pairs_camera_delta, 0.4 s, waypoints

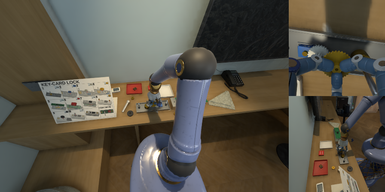R 66 59 790, 1 62 79, -97 -19 16, 11, tips 0 -14 132, 12 7 132, -11 6 132. Camera 701, 0 -63 -78

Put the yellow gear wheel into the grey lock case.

position x=-1 y=+4 z=+5 grip=-11 thumb thumb_x=+0 thumb_y=+4 thumb_z=-2 index index_x=-4 index_y=-3 index_z=-3 middle middle_x=+4 middle_y=-2 middle_z=-3
